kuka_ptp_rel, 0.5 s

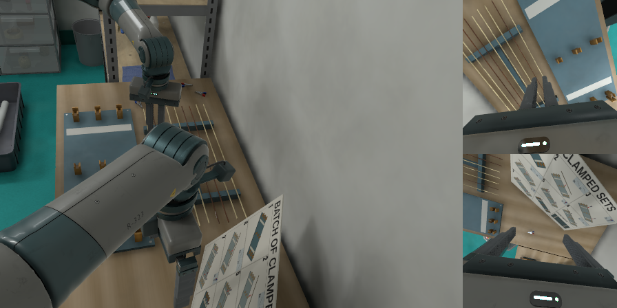R joints -6 97 -1 127 91 -80 37, 396 -494 303, 0 0 -100, 0 -100 0, 128. L joints 68 19 -89 102 -111 88 -34, 526 13 140, -1 0 -100, -89 46 1, 15. Torso joints 862. Base. Camera 271 -829 917, 38 62 -69, 90 -41 14

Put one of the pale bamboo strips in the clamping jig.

R: PTP_REL {A1 0.12, A2 -0.06, A3 -0.15, A4 -0.12, A5 -0.02, A6 0.00, A7 -0.14}
L: PTP_REL {A1 -6.03, A2 1.71, A3 -0.98, A4 -4.74, A5 -5.82, A6 -4.68, A7 8.42}
